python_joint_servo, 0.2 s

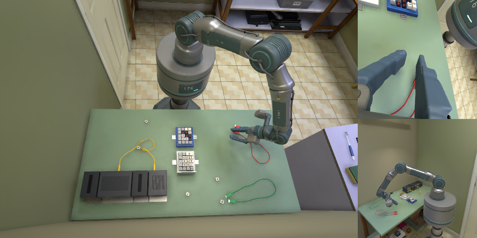R joints -26 63 82 -14 76 -26, 479 157 88, -46 -50 -73, -83 53 17, 26. Torso joints 283. Base. Camera 762 -290 1039, -40 16 -90, 25 97 6
arm.servo_j([-0.461, 1.100, 1.434, -0.249, 1.325, -0.458])
arm.gripper.move(0.026)
torso.move(0.283)
base.move(0.000, 0.000, 0.000)

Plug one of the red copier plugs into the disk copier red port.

arm.servo_j([-0.498, 1.214, 1.268, -0.157, 1.481, -0.363])
